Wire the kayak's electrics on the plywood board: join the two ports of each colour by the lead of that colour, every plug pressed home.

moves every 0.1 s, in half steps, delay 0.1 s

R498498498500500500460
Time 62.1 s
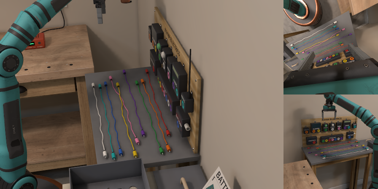C531 R452675704500600500504500600110

R496498497500500500460
R496496497500500500460
R496496497500500500460
R496496497500500500460
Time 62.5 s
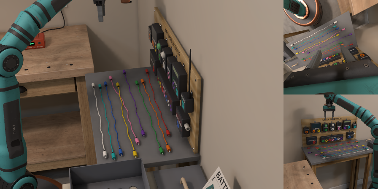C531 R452675704500600500504500600052

R498498498500500500479
hold
R502504498501496496500
R508516501501488492500
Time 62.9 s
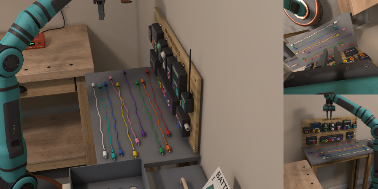C531 R452675704500600500504500600020

R517538505503472484500
R531564511502456476500
R546592517505436466500
R557616521511420459500
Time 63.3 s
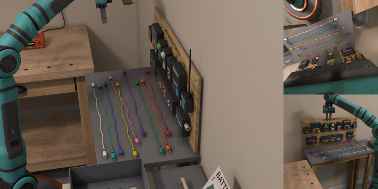C531 R455681705507600501490500599020

R567636525520406453500
R574654528527396448500
R574656528535394449500
R571650526538398455500
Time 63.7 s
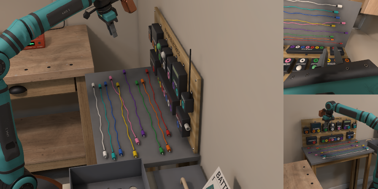C531 R465701709525595518446499584020

R565638523541406462500
R560628520541412470500
R558622519544418477500
R556618517544420481500
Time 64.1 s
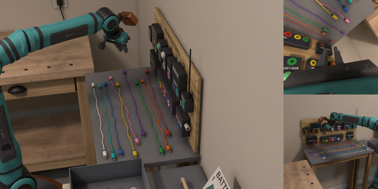C531 R475722713525584548412499547020

R556620517545422487500
R556622519546422489500
R549620520543428495500
R543614521539436496500
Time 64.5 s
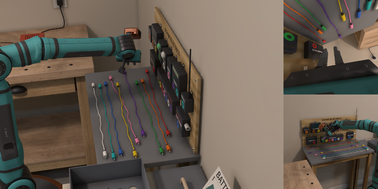C531 R483740716505569572400499508020

R529594519529454498500
R516578515518470499500
R504560511
R499548508
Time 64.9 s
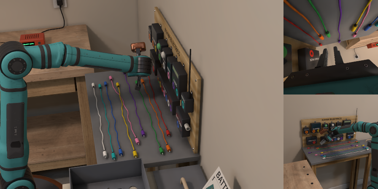C531 R488755719487558580401500484020

R499536504
R498526502
hold
hold
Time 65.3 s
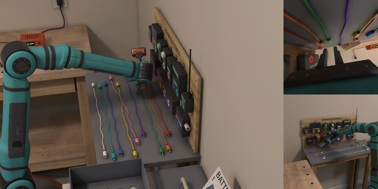C531 R488761720486557581402500482020

R498502498
hold
hold
hold
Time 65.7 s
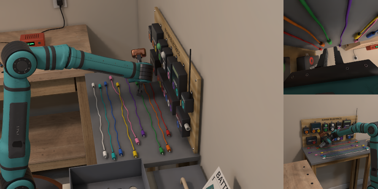C531 R488762720486557581402500482020

hold
hold
R498494498
R496494497
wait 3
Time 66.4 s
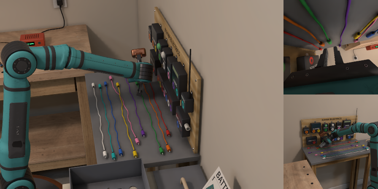C531 R488762720486557581402500482020

R498496498
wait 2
R497504504
R496514510
R495526515
R493534517
R494534513
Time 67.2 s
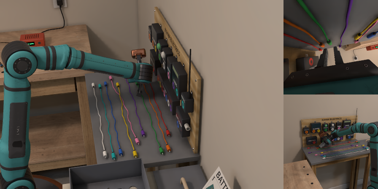C531 R487763721486558581402500482020

R495530507
R498520502
hold
hold
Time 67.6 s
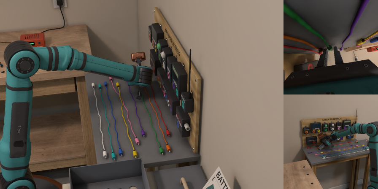C531 R487769723486557581402500482020

R498498498500500500480
hold
hold
hold
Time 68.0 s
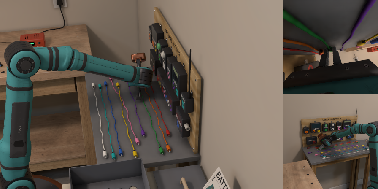C531 R487769723486558581402500482013

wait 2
R498486500
R498472498
R499450496496506499500
R501434492490514498500
R504424486480530499500
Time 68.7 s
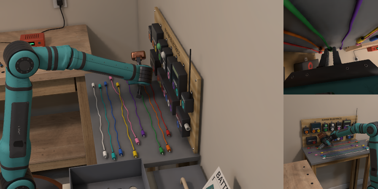C531 R487766723486558580401500483013

R509426479474546498500
R513442472469564501500
R516460464469578501500
R518474460473586504500
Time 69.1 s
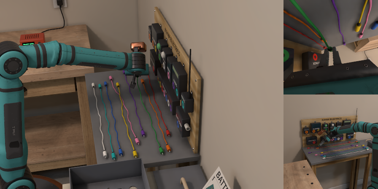C531 R488756720503568573400499506013

R521480457479592503500
R519484458488590502500
R519482458498588498500
R517484460505582493500
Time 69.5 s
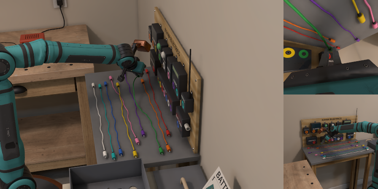C531 R491754714531576557413499549013

R514486462508574489500
R511488467510566485500
R509490469511560483500
R508492473511556483500
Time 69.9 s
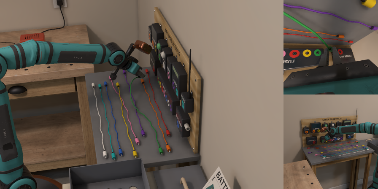C531 R494752709554572543437500578013

R510496473511554482500
R510500475509550481500
R514504476509548479500
R518510479507546479500
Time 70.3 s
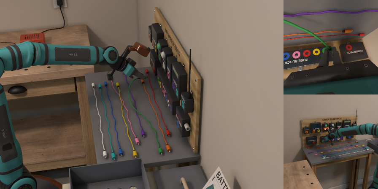C531 R496752705570565530460500592013

R525514482507542479500
R530514489505532483500
R533512495504520486500
R531508499
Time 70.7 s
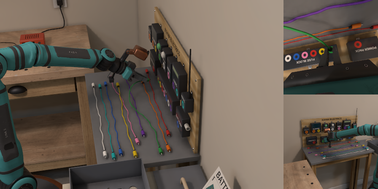C531 R499754703580557517480500598013

R528504502
R524500502
R518496501
hold
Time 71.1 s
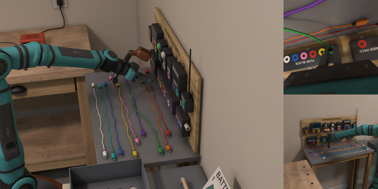C531 R504756703582555515482500598013

hold
hold
hold
R504498501
R510498502500500498500
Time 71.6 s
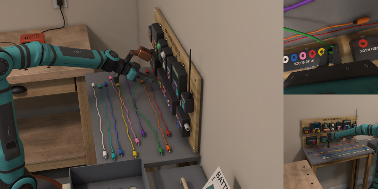C531 R505755703582555515482500598013

R516498503
R520498501
R520496501
R522498502500500498500
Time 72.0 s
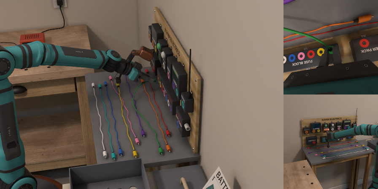C531 R507756704582555515482500598013

R520498501
R522498502501500496500
R522498502
R522498502
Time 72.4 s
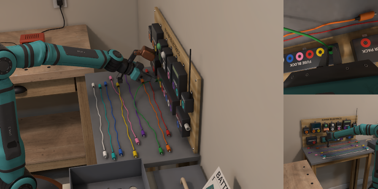C531 R509756704582555515482500598013

hold
hold
R504496499
R498496498500500500500
R496496497
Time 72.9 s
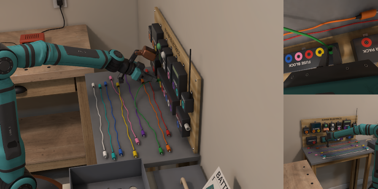C531 R510756705583554515482500598013

hold
hold
hold
hold
R498496498500502500510
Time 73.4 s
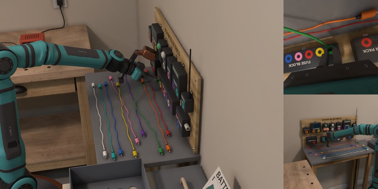C531 R510756705582555515482500598013

R498496498500502500509
hold
hold
R494492497
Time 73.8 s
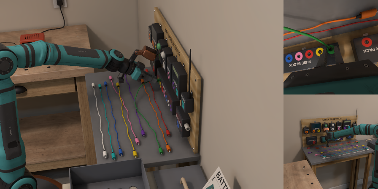C531 R510756704582555515483500598022

R486486496
R470478497498496502500
R451470504497490508500
R435468516492476513506
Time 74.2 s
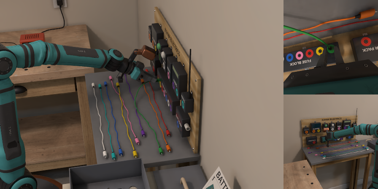C531 R509754704582555515482500598022

R428470533489462518500
R430478547485448518500
R444486562485440516500
R456496570486436512500
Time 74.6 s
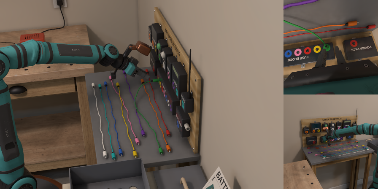C531 R499751708575562523468503595028

R470502574487434508500
R482506576490434500500
R492506576495434495500
R498506575500436490500
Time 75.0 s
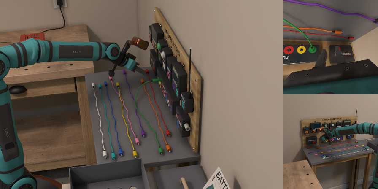C531 R494751718561568540439508579028

R504508576504438486500
R510510577506440485500
R514512577511444483500
R518518578513446484500
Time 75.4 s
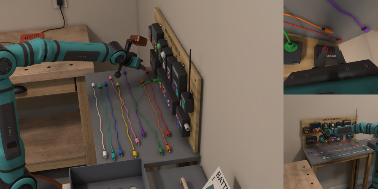C531 R494752730549565558418512556028

R522524578515448484500
R523532574516456486500
R519534560512470490500
R511536542509482493500
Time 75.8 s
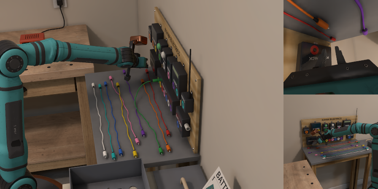C531 R497756741536558573407516534028

R506534525
R502532514
R501526506
R500518502
